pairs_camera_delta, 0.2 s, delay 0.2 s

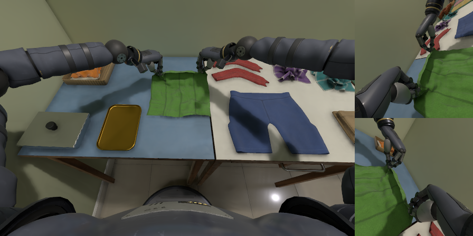R 112 -224 666, -18 37 91, -68 -71 15, 0, tips 17 41 124, 23 53 124, 6 46 125, -10 43 56, -22 42 51. L -82 -209 660, 18 37 91, -69 71 -15, 0, tips 15 -42 124, 23 -46 124, 2 -47 125, -10 -43 56, -22 -42 51. Base. Head 0 57. Camera 516, 0 -54 -84

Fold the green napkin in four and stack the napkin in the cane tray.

R: position x=+0 y=+8 z=-13 thumb thumb_x=+1 thumb_y=+27 thumb_z=-13 index index_x=-2 index_y=-11 index_z=-5 middle middle_x=-2 middle_y=-12 middle_z=-8 ring ring_x=+0 ring_y=+0 ring_z=+0 little little_x=+1 little_y=-1 little_z=+1 | L: position x=+0 y=+6 z=-11 thumb thumb_x=+3 thumb_y=-19 thumb_z=-8 index index_x=-3 index_y=+9 index_z=-4 middle middle_x=+2 middle_y=+9 middle_z=-5 ring ring_x=+0 ring_y=+1 ring_z=+0 little little_x=+1 little_y=+1 little_z=+1 | base forward=+0 left=+0 turn_left=+0.0
